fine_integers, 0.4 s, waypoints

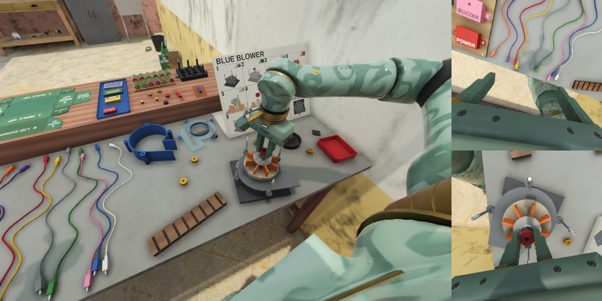R 390 -320 143, 0 0 -100, 99 17 0, 24. L 448 347 292, 0 0 -100, 0 -100 0, 110. Base. Head -31 47. Camera 146 -41 524, 58 -35 -73, -51 -86 0
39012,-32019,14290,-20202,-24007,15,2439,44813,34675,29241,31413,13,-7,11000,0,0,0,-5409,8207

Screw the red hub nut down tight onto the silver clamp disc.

38964,-32072,13454,-20201,-24005,21,0,44824,34697,29223,31412,13,-3,11000,-4,-9,-2,-5392,8215
